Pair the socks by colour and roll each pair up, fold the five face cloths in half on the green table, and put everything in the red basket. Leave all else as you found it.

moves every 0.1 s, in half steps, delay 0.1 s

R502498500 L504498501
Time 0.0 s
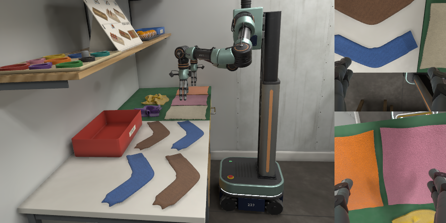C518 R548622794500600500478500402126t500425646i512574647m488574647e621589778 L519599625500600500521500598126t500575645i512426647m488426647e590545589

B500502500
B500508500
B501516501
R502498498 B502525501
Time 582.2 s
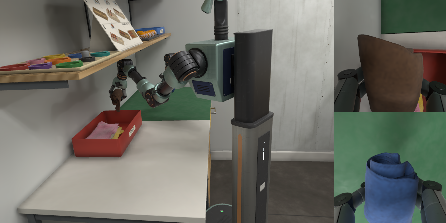C518 R491616725481596520433472569022t500476645i512515647m488516646e554586658 L414606653461589522588543482022t500524645i512485646m488486646e482588583

hold
hold
hold
hold
hold
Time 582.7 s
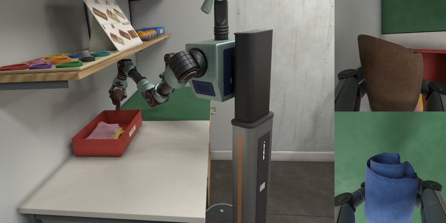C518 R491616725481596520433472568022t500476645i512515647m488516646e554586658 L414607653461589522588543482022t500524645i512485646m488486646e482588583

hold
L499502496
L495506493
L490514488500498500500
L485520483
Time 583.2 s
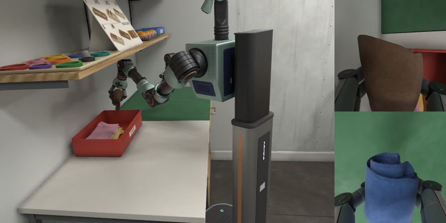C518 R491616725481596520433472568022t500476645i512515647m488516646e554586658 L413607653461589522588543482022t500524645i512485646m488486646e482588583

L481526480500498500500
L479530480500498502500
L481534480498496502500
L485536481
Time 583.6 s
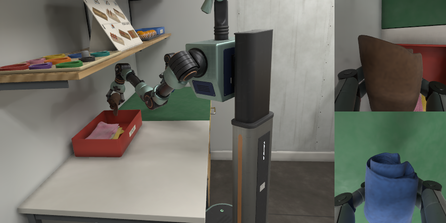C518 R491616725481596520433472568022t500476645i512515647m488516646e554586658 L409613649460589521589543484022t500524645i512485646m488486646e480590580

L490540486500496500500
L495540491
L499542496498498500500
L502542498499500496500
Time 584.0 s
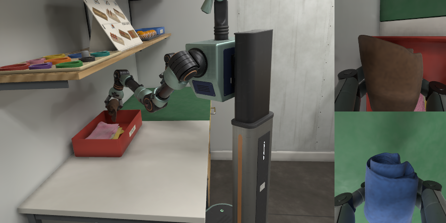C518 R491616725481596520433472568022t500476645i512515647m488516646e554586658 L407622647460589520589543486022t500524645i512485646m488486646e480593577

L507540497499500494500
L509540495499500492500
L519534495498500489500
L530528493498500487500
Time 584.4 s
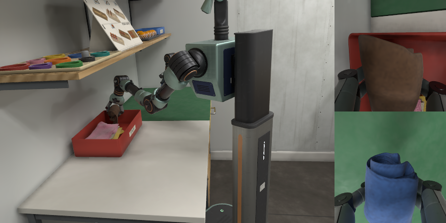C518 R491616725481596520433472568022t500476645i512515647m488516646e554586658 L408631646463591518591539485022t500524645i512485646m488486646e480594576

L538524495499500486500
L538524493499500486500
L536526492499500486500
L534526492497500483500
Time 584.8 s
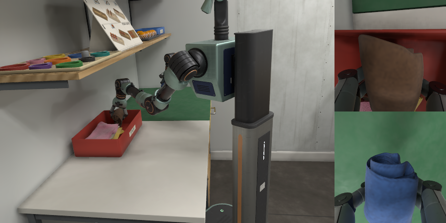C518 R491616725481596520433472568022t500476645i512515647m488516646e554586658 L414637646472595517594530485022t500524645i512485646m488486646e481596575

L534524494497500483500
L536522492497500483500
L536520492499500484500
L532514491499500486500
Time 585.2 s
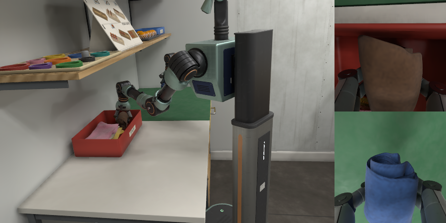C518 R491616725481596520433472568022t500476645i512515647m488516646e554586658 L421642645482597515597520484022t500524645i512485646m488486646e482597575

L525508494498500487500
L521506496498500489500
L513502496499500492500
L509498497
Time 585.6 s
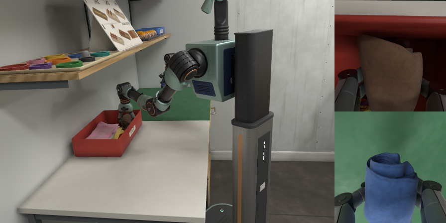C518 R491616725481596520433472568022t500476645i512515647m488516646e554586658 L428646643493599513598509484022t500524645i512485646m488486646e483598574

L505498497
hold
hold
hold
hold
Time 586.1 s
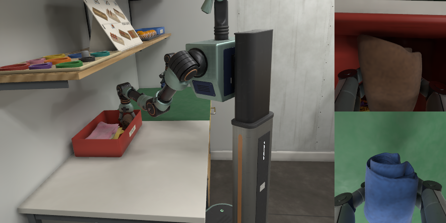C518 R491616725481596520433472568022t500476645i512515647m488516646e554586658 L429646643495599513598507484022t500524645i512485646m488486646e483598574

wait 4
Lt500505501i500494501m500494501
Lt500516502i500479502m500478502
Lt500525500i500471501m500471501
Lt500523500i500471500m500471500
Lt500514499i500481498m500480498
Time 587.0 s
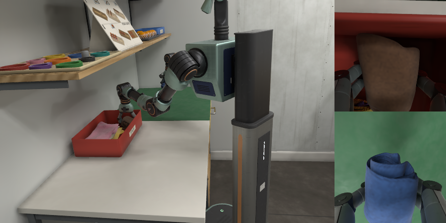C518 R491616725481596520433472568022t500476645i512515647m488516646e554586658 L429646643495599513598507484061t500542646i512464648m488464648e483598574

hold
Lm500495499
Lt500502500i500498500
hold
hold
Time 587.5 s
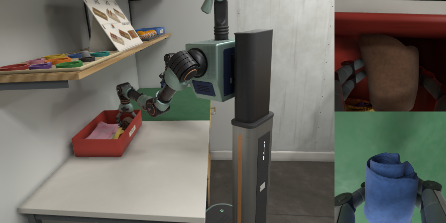C518 R491616725481596520433472568022t500476645i512515647m488516646e554586658 L428646643495599513598507484085t500552646i512449647m488449647e483598574

Lt500501499
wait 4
L500498498500500498500
hold
L498496498
L498498498498500498500
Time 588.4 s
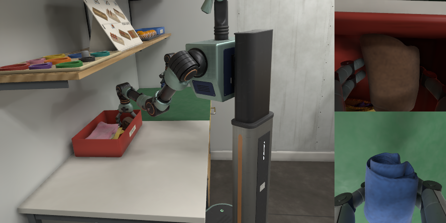C518 R491616725481596520433472568022t500476645i512515647m488516646e554586658 L428646643496599514599506484086t500553645i512449647m488449647e482597574

L498498500t500499501
hold
L500498498
L500498498500500498500
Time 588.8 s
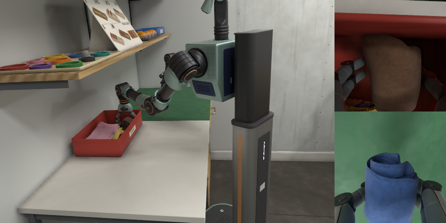C518 R491616725481596520433472568022t500476645i512515647m488516646e554586658 L428646643497599513599505484086t500552646i512449647m488449647e481596575

L498498498
L498498498500500498500
L498498498
L498498498500500498500
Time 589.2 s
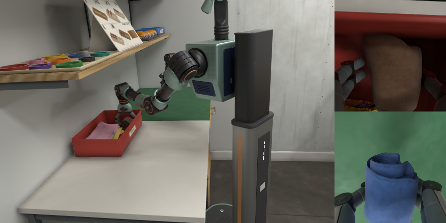C518 R491616725481596520433472568022t500476645i512515647m488516646e554586658 L427646643498599513599504484085t500552646i512449647m488449647e480596575

hold
L500498498
L500498498498500498500
L500494498
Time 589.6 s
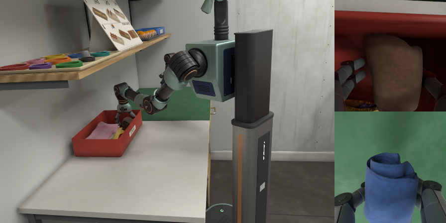C518 R491616725481596520433472568022t500476645i512515647m488516646e554586658 L427646643499599513599503484085t500552646i512449647m488449647e479595575

L500490498
L500484498
L501476496
L501468494
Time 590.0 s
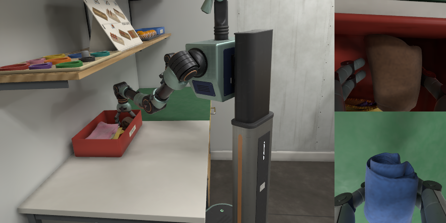C518 R491616725481596520433472568022t500476645i512515647m488516646e554586658 L427645643500599512599502484085t500552646i512449647m488449647e478594575

L501462494
L499454494
L499450494502500502500
L501448492501500504500
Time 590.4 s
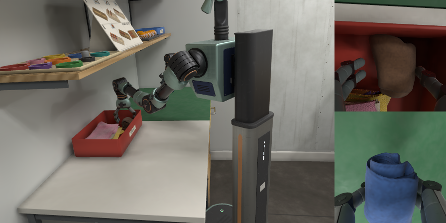C518 R491616725481596520433472568022t500476645i512515647m488516646e554586658 L427638643500599512599502484085t500552646i512449647m488449647e478593576

L501450492501500506500
L499450494501500506500
L499450494501500508500
L501450494500500510500
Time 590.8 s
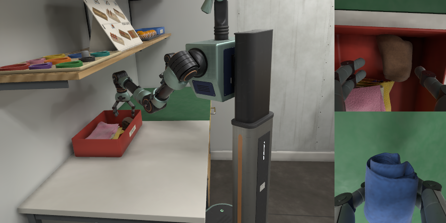C518 R491616725481596520433472568022t500476645i512515647m488516646e554586658 L426628642496599513599506484085t500552646i512449647m488449647e479593576

L501450494499500516500
L501456496501500516500
L499462496501500516500
L499472496500500512500
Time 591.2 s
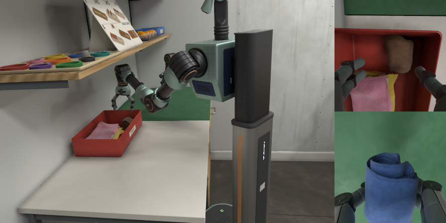C518 R491616725481596520433472568022t500476645i512515647m488516646e554586658 L426617641486598514597516484085t500552646i512449647m488449647e481594578

L501484496499500508500
L500492498
hold
hold
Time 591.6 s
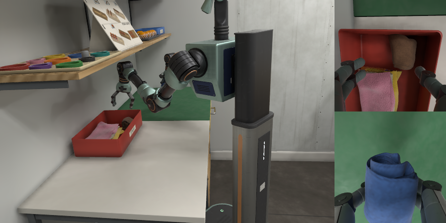C518 R491616725481596520433472568022t500476645i512515647m488516646e554586658 L425614640480597514596522484085t500552646i512449647m488449647e483594579

hold
B500500502
B500500510
B500500522
B501500535
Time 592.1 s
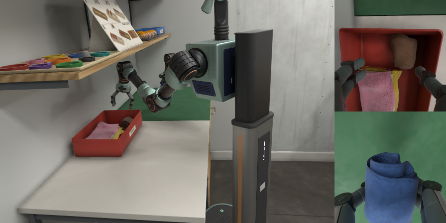C518 R490616724480596519432472568022t500476645i512515647m488516646e553586658 L424613639480597513596522485085t500552646i512449647m488449647e483594578

L499498496502500500500 B501500547
B501501558
B500501565
B501500571
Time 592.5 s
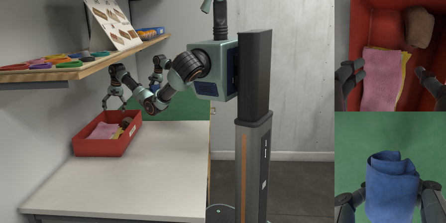C518 R467616713478596516423472558022t500476645i512515647m488516646e539586655 L414613619478597511597522498085t500552646i512449647m488449647e480594566

B501500577
B501500579
B501501577
B501501572
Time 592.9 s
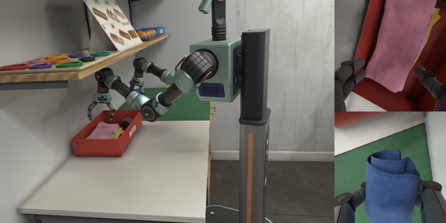C518 R435616686475596511413473540022t500476645i512515647m488516646e518586646 L403613584476597506595522520085t500552646i512449647m488449647e480594547

B501501569
B500500561
B500500549
B500500538
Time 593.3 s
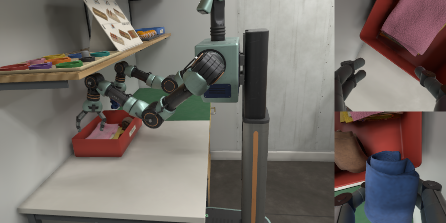C518 R411616657473596506406473522022t500476645i512515647m488516646e500585634 L400613550475597501590522538085t500552646i512449647m488449647e483594529

B501500525
B501500512
hold
hold
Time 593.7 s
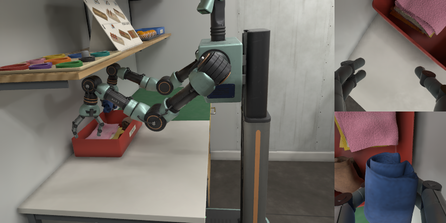C518 R403616643473596504405472514022t500476645i512515647m488516646e493585628 L401613536475597499586522546085t500552646i512449647m488449647e485594522

hold
hold
hold
hold
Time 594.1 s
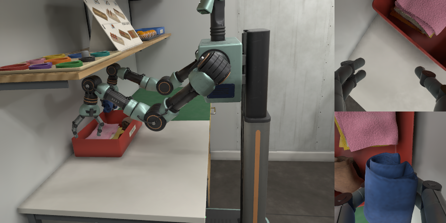C518 R403616644473596504405472514022t500476645i512515647m488516646e494586628 L401613536475597499586522545085t500552646i512449647m488449647e485594522

R502502500
R504508501500500498500
R504518501
R504526501499500496500
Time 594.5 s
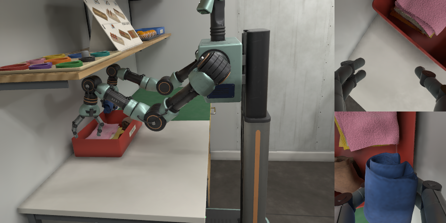C518 R403617644473596504405473514022t500476645i512515647m488516646e494586629 L401613536475597499586522545085t500552646i512449647m488449647e485594522

R504534503499502494500
R504538503499502494500
R506540503
R506542503499500496500
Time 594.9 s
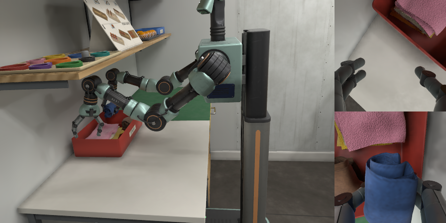C518 R403626645478597503404477515022t500476645i512515647m488516646e493585629 L401613536475597499586522545085t500552646i512449647m488449647e485594522

R506544501499500494500
R504540501499500494500
R504542499
R504540501501500496500
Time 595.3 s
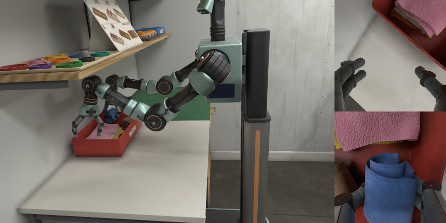C518 R404635645482598503403482516022t500476645i512515647m488515646e493585629 L401613536475597499586522545085t500552646i512449647m488449647e485594522

R504538499501500496500
R504534499499500496500
R504528499
R504520501500500498500
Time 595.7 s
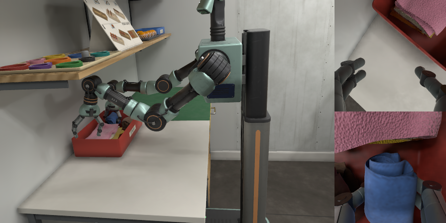C518 R404644645485599502402485516022t500476645i512515647m488515646e492583629 L401613536475597499586522545085t500552646i512449647m488449647e485594522

R504512501500500498500
R504506499
R504502499
hold
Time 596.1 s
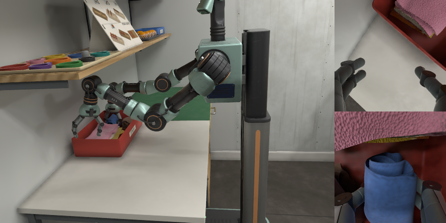C518 R404647645486599502402486516022t500477645i512515647m488516646e491581629 L401613536475597499586522545085t500552646i512449647m488449647e485594522

hold
R504498499m500501500
Rt500495501i500507500m500507501
R504496499t500485501i500519500m500519501
R506494499t500479500i500525500m500526500
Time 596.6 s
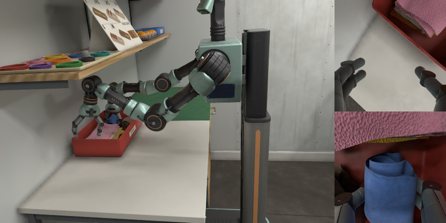C518 R404647645486599502402486516023t500476645i512517647m488517647e491581629 L401613536475597499586522545085t500552646i512449647m488449647e485594522

R506494499t500480499i500522499m500522499
R506494499t500485499m500513499
R504494499t500490499
R504492499t500498500
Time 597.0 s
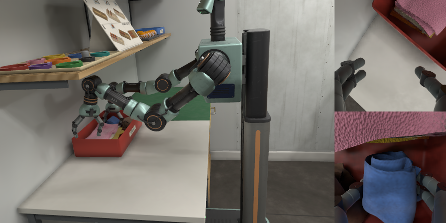C518 R405646645486599502402486516070t500455645i512541647m488542647e492582629 L401613536475597499586522545085t500552646i512449647m488449647e485594522

Rt500502500i500501500
R504494499t500504501
R504494499
R504492499
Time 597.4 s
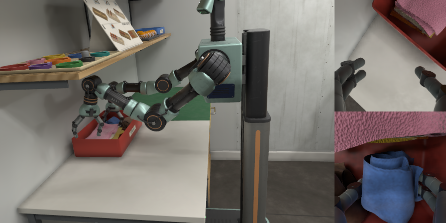C518 R405645645486599502402486516073t500453645i512544646m488544646e492583629 L401613536475597499586522545085t500552646i512449647m488449647e485594522

R504494499
hold
hold
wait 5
R504494499
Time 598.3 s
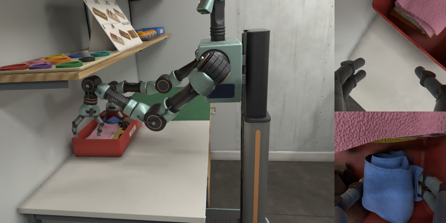C518 R405645645486599502402486516072t500455646i512544646m488544646e492583629 L401613536475597499586522545085t500552646i512449647m488449647e485594522

R504490499
R504482499
R504474499
R504466499
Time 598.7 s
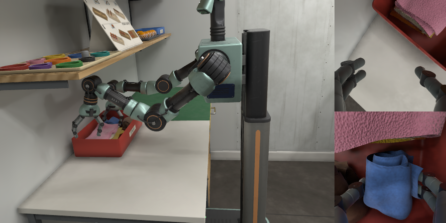C518 R405643645486599502402486516072t500455646i512544646m488544646e492583629 L401613536475597499586522545085t500552646i512449647m488449647e485594522

R506460499
R508454499
R508452499
R508450499500500502500
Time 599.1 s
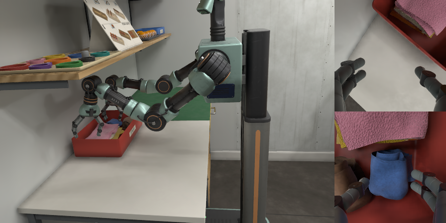C518 R406634645486599502402486516072t500455646i512544646m488544646e493584629 L401613536475597499586522545085t500552646i512449647m488449647e485594522

R510450502501500504500
R514450502
R515452505501500504500
R519454505501500506500
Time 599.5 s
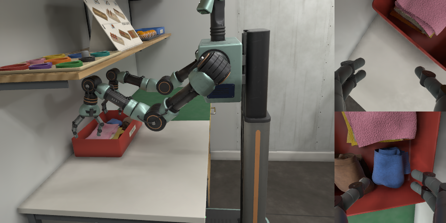C518 R408625646484599503403483516072t500455646i512544646m488544646e494585630 L401613536475597499586522545085t500552646i512449647m488449647e485594522

R525458507501500506500
R527462507501500508500
R528470505501500506500
R522480504501500504500
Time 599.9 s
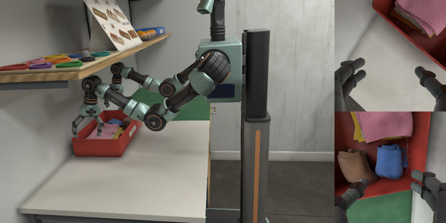C518 R412616647478597504404477515072t500455646i512544646m488544646e497590631 L401613536475597499586522545085t500552646i512449647m488449647e485594522

R514488502
R508496499500500502500
hold
R502496500
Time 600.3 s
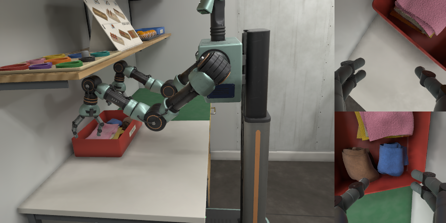C518 R415614648476597504404475515072t500455646i512544646m488544646e499592632 L401613536475597499586522545085t500552646i512449647m488449647e485594522

hold
hold
hold
B497500500
B488500500
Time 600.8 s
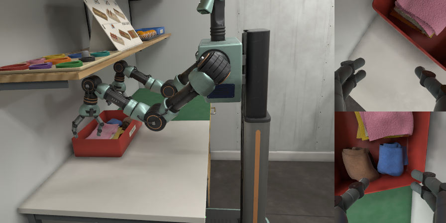C518 R415614648476597504404475515072t500455646i512544646m488544646e499592632 L401613536475597499586522545085t500552646i512449647m488449647e485594522

B476500500
R509494497 B462500500
B451500500
B442500500
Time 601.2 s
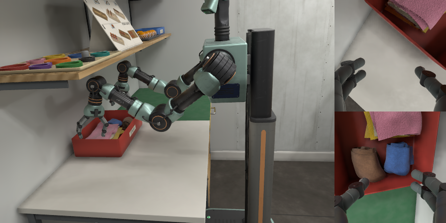C518 R420615647476597504404476515072t500455646i512544646m488544646e508593631 L407614536476597499586522545085t500552646i512449647m488449647e494594521

B437500499
B436500499
B434500500
B439500500
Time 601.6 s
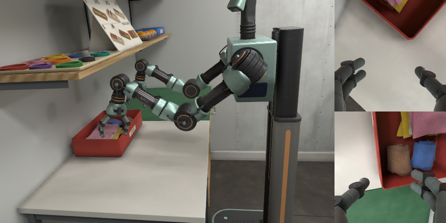C518 R450614643476597504404475516072t500455646i512544646m488544646e534592627 L436613531475597499586522545085t500552646i512449647m488449647e519594517

B444500499
B451500499
B463500500
B475500500
